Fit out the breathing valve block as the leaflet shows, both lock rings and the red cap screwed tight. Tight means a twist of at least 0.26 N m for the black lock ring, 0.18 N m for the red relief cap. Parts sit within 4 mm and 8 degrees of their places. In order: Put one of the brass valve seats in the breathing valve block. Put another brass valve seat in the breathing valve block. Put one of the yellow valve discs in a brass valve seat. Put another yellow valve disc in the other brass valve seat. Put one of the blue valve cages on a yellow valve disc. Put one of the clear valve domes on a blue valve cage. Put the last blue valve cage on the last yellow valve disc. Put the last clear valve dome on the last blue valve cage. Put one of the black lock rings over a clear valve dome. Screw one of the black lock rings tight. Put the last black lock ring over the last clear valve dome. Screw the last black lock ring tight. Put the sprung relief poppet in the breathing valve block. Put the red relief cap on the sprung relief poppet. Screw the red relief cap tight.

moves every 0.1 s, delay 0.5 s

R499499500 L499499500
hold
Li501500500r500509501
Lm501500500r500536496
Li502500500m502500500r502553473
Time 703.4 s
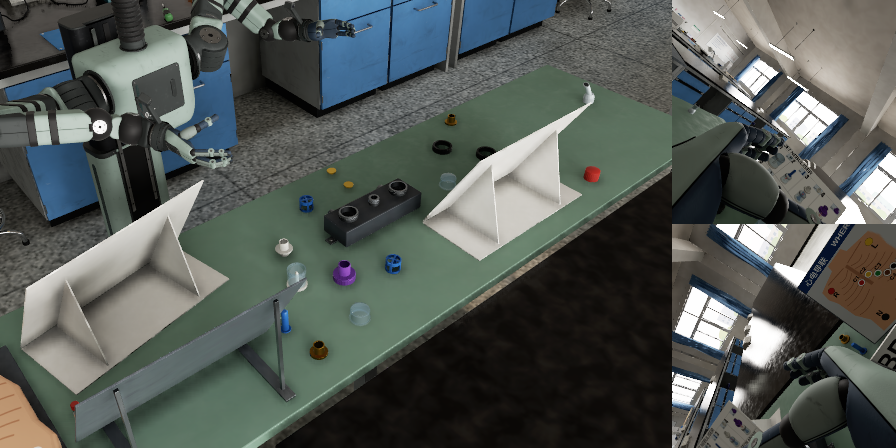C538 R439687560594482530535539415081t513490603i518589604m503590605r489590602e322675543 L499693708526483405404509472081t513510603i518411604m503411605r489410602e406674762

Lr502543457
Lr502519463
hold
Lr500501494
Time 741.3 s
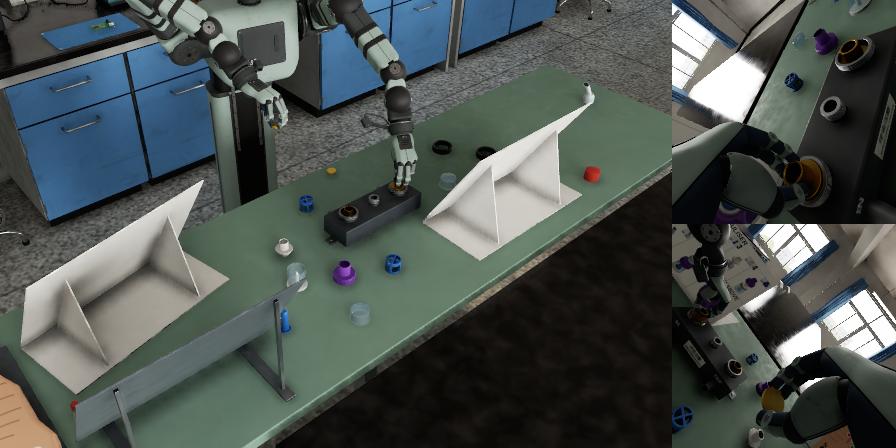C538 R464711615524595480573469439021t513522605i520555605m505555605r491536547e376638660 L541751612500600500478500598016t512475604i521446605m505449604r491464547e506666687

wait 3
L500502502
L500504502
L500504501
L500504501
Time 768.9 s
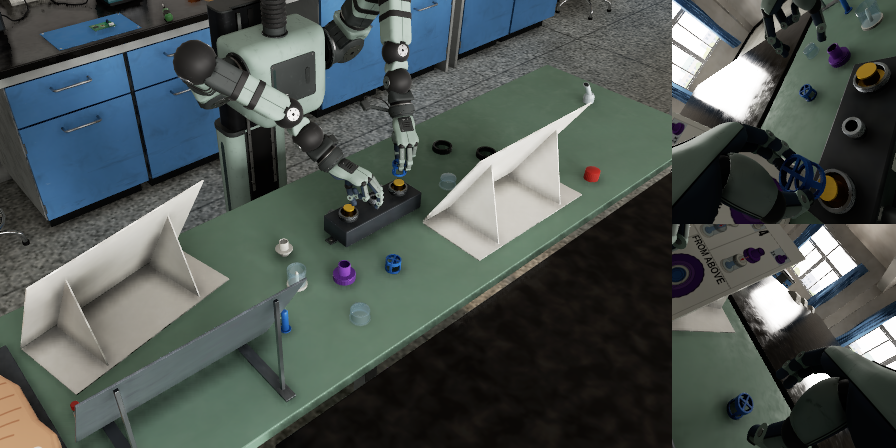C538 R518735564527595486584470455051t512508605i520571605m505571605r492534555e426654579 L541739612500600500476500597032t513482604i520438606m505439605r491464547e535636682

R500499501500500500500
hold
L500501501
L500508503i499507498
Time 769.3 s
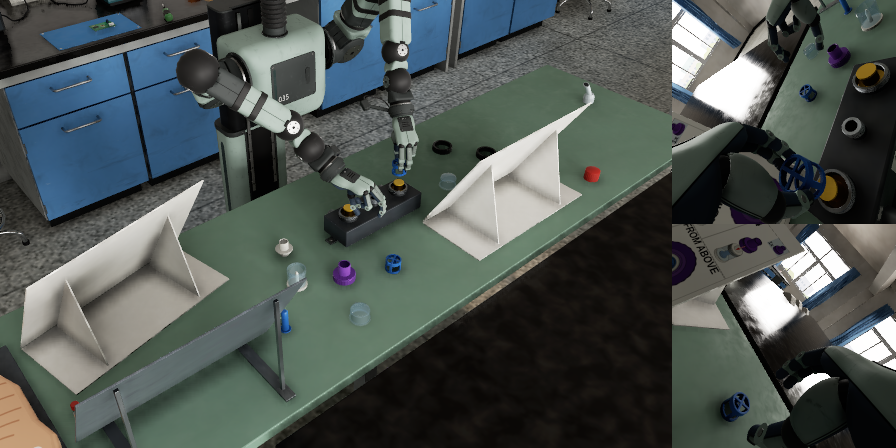C538 R519738562529594484583467455051t512508605i520571605m505571605r492534555e428658577 L541739612500600500476500597032t513482604i520438606m505439605r491464547e535636682

L500515504
L500517503
L500514502
L500510502
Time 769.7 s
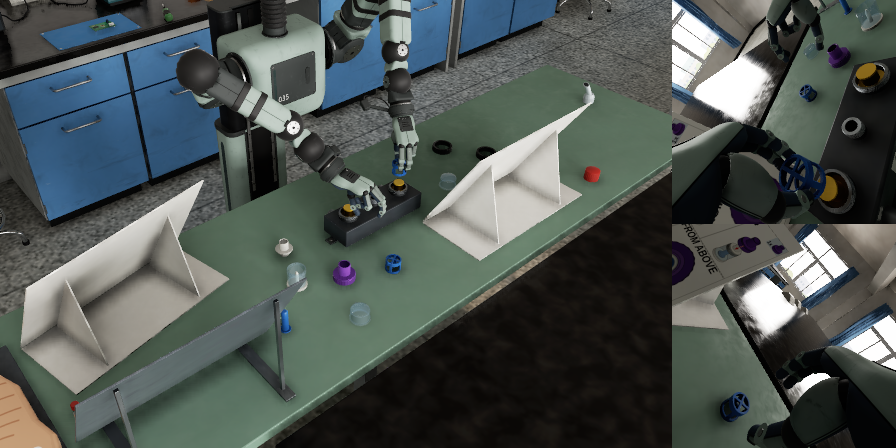C538 R519738562529594484583467455051t512508605i520571605m505571605r492534555e428658577 L541739612500600500476500597032t513482604i520438606m505439605r491464547e535636682

L500507501
L499507501
L499508501
L500508501
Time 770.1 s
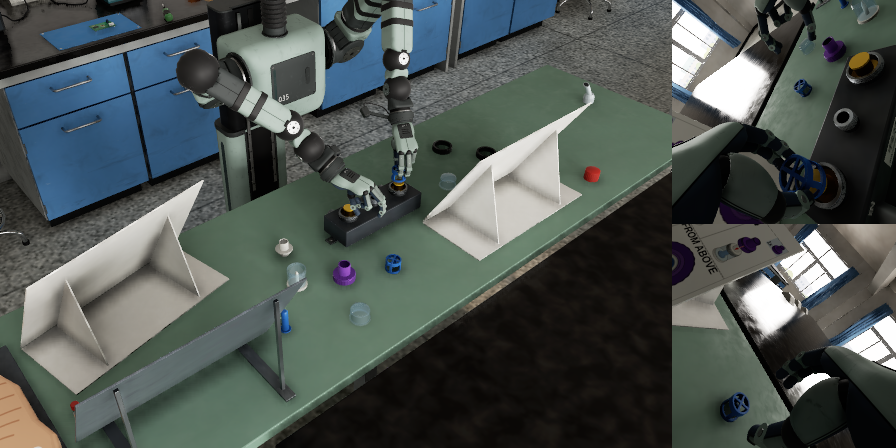C538 R519738562529594484583467455051t512508605i520571605m505571605r492534555e428658577 L541745613500600500476500597032t513483604i520438605m505439605r491464547e537638679

L500505500
L500502501
Lt500490498
L499500501
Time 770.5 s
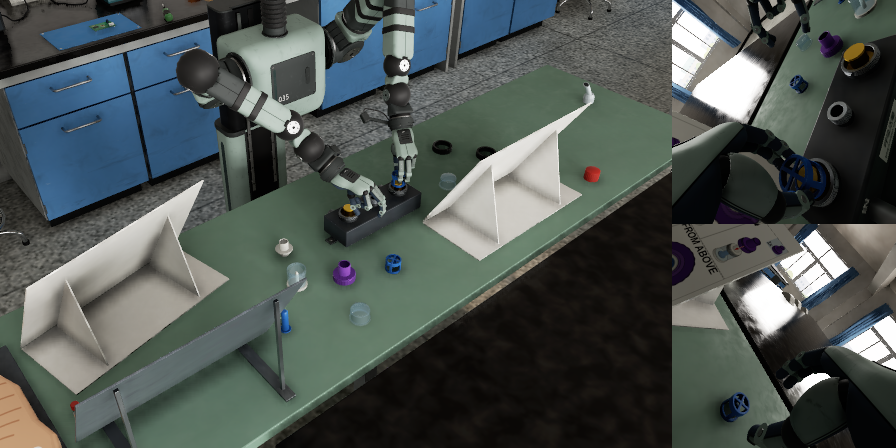C538 R519738562529594484583467455051t512508605i520571605m505571605r492534555e428658577 L541749613500600500476500597032t513483604i520438605m505439605r491464547e538640676

hold
hold
L500499501
hold
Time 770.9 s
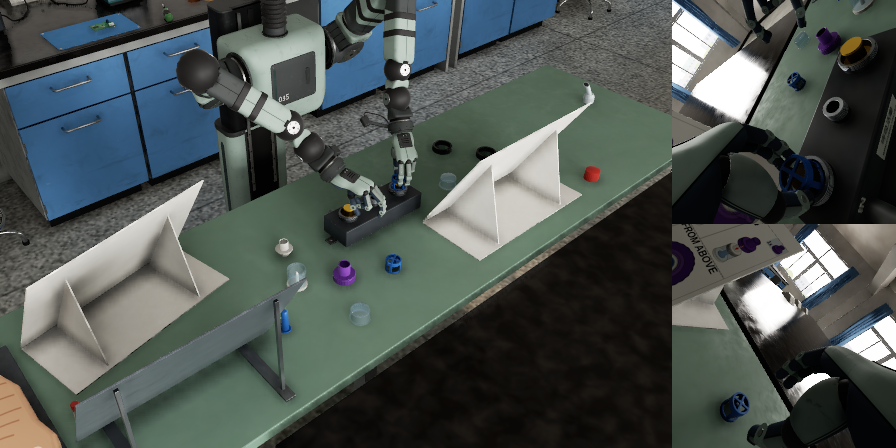C538 R519738562529594484583467455051t512508605i520571605m505571605r492534555e428658577 L541751613500600500476500597032t513483604i520438605m505439605r491464547e539642674

L500498502
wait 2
L499500501
hold
R504501498500500502500
